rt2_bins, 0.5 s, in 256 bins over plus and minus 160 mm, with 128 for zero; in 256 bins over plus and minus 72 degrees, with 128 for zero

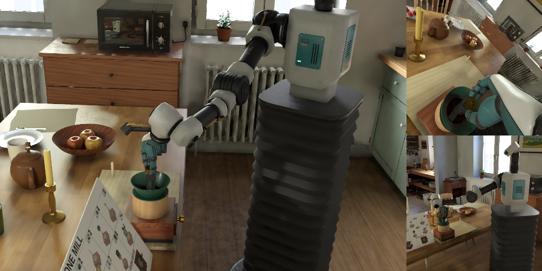R 563 -282 240, 1 0 -100, -64 -77 0, 27, tips 14 25 124, 24 67 125, 6 66 125, -10 43 56, -22 42 51. Base. Camera 1534 464 902, -79 -46 -41, -52 85 4

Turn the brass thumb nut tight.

0 128 128 128 128 128 194 144 128 119 129 128 134 128 128 135 128 128 127 132 128 126 131 128 128 128
